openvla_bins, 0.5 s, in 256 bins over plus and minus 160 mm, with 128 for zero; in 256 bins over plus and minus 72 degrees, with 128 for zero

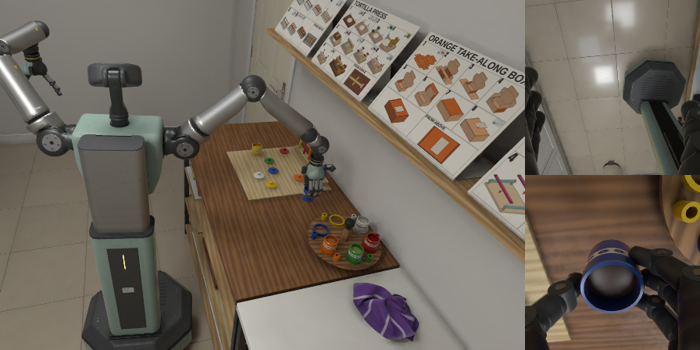R 208 70 1632, -11 82 56, 30 56 -77, 48, tips 0 -34 145, 23 23 147, 0 32 146, -23 21 146. L -1009 -380 1680, -12 81 58, 98 0 19, 126, tips 0 76 145, 23 -74 147, 0 -74 147, -23 -74 147. Base. Camera 1104, 12 -81 -58

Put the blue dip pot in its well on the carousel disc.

156 184 60 129 121 122 69 128 128 128 128 128 128 128 128 128 128 128 128 128 128 128 128 128 128 255 128 128 128 128 128 128 128 128 128 128 128 128 128 128 128
